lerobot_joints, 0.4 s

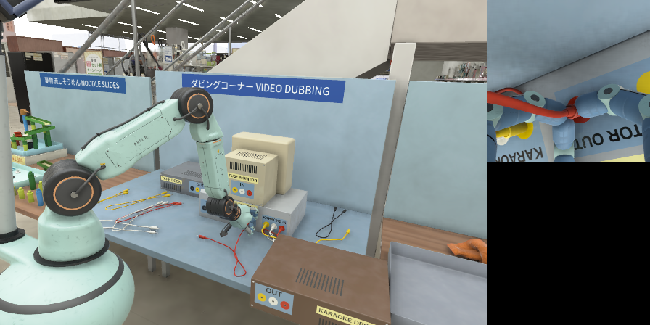R joints 30 49 117 -25 -47 -31, 538 -246 45, 79 -13 -59, 56 55 62, 7, tips 0 -10 130, 15 6 133, -7 -1 130. Torso joints 295. Base. Camera -439 -662 622, 86 41 -29, 44 -90 4
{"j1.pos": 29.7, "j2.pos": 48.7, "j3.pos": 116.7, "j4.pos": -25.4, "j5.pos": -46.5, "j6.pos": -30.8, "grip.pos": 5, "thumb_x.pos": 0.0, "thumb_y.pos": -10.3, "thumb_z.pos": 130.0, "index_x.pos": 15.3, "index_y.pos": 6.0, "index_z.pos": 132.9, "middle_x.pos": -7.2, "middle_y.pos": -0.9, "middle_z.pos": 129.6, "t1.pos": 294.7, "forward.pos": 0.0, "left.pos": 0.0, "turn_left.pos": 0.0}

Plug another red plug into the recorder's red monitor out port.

{"j1.pos": 29.4, "j2.pos": 49.3, "j3.pos": 115.0, "j4.pos": -25.6, "j5.pos": -46.5, "j6.pos": -29.8, "grip.pos": 0, "thumb_x.pos": 0.0, "thumb_y.pos": -0.2, "thumb_z.pos": 123.9, "index_x.pos": -2.3, "index_y.pos": -1.6, "index_z.pos": 120.4, "middle_x.pos": 4.4, "middle_y.pos": -3.6, "middle_z.pos": 120.5, "t1.pos": 295.0, "forward.pos": 0.1, "left.pos": 0.0, "turn_left.pos": 0.0}
